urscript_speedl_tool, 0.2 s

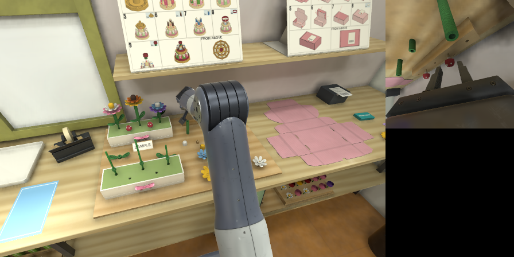R 21 534 747, 19 73 66, -96 0 27, 39. Base. Head -14 41. Camera 634, 0 66 75, 100 0 0

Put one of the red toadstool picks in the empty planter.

speedl(in_tool([0.001, 0.008, 0.091, 0.00, 0.00, 0.00]), a=5)
rq_move(164)
set_base([0.000, 0.000, 0.00])
set_head([0.00, 0.00])
